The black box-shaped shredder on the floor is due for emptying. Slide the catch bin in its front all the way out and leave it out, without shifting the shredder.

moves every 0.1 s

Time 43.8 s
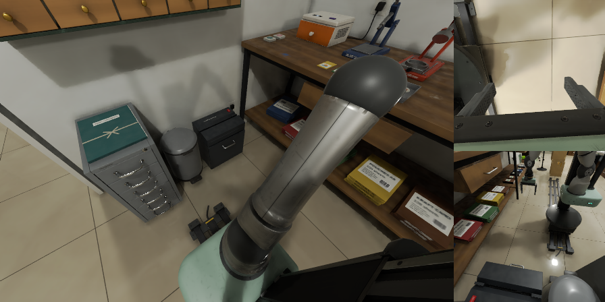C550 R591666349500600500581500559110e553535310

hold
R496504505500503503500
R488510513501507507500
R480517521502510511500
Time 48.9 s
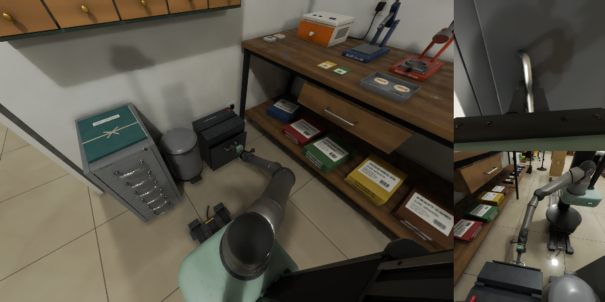C550 R510733455445531577518595475010e566660342

R527501464e536492474
R527501463e534493472
R527501463e531495471
R527501464500500500500e528495470
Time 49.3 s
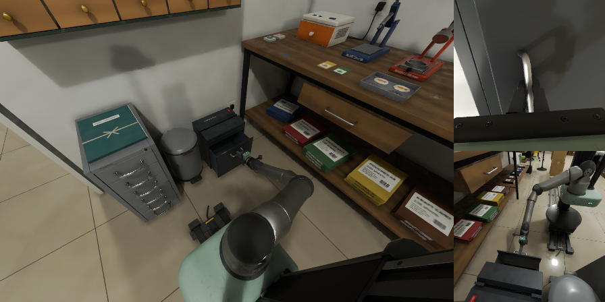C550 R521733439445531577518595475010e580657330

R527501465
R525501467
R519501475
R514501483
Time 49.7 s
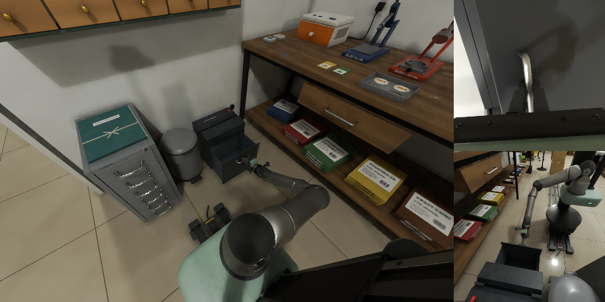C550 R530734426445531577518595475010e589655319

R510501488
R508501491
hold
hold
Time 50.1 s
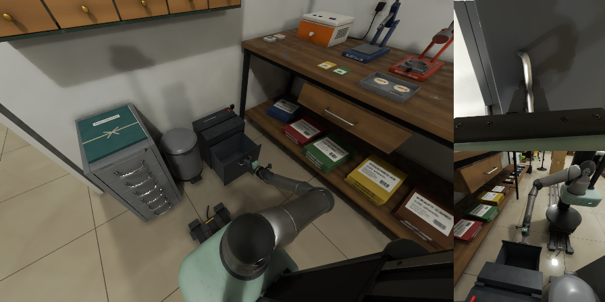C550 R533733423445531577518595475010e591654316

R503501497499500500528
hold
hold
R500500500
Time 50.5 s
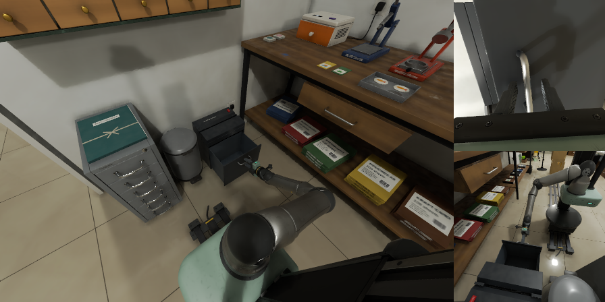C550 R533734422445531577518595474038e592654316

R503499497
R507496490
R514492480500500500536
R521488470
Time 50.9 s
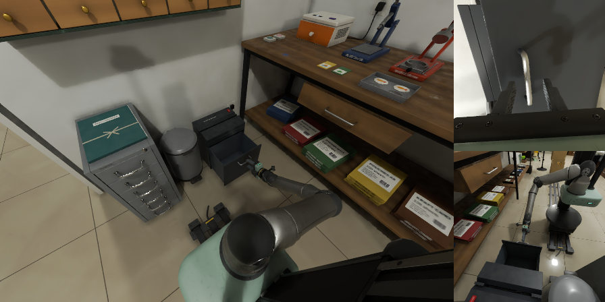C550 R538731416445531577518595474059e595651312

R522487470500500500540
R517490477501500500537
R510495485
R504498494
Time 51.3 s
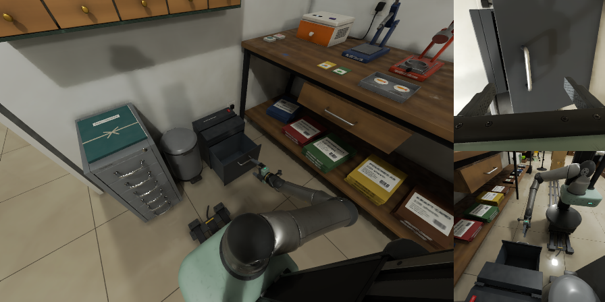C550 R544728407445531578518595475110e601646302

hold
R500500500
hold
hold
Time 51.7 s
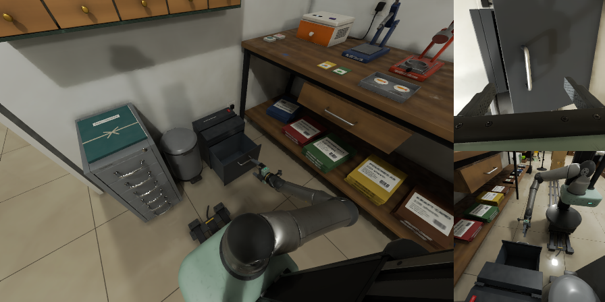C550 R544728407445531578518595475110e601646302

hold
hold
hold
hold
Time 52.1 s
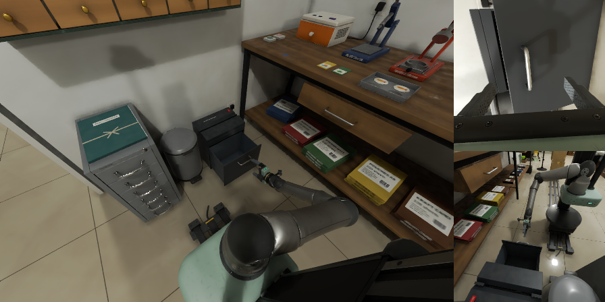C550 R544728407445531578518595475110e601646302

done
